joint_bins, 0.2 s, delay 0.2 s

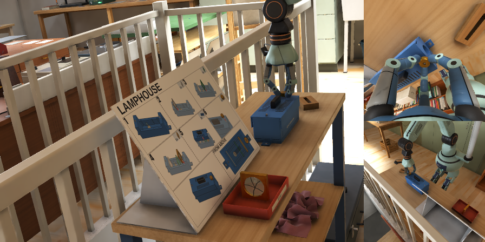R joints -1 20 100 0 50 157, 470 7 92, -1 1 -100, -92 -40 0, 19, tips 0 -17 146, 15 9 146, -16 9 146. Torso joints 188. Base. Camera 12 1350 521, 50 -80 -33, -87 -48 -13

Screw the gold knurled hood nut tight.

128 128 128 129 128 128 8 128 125 129 131 130 130 124 130 130 128 128 128 128
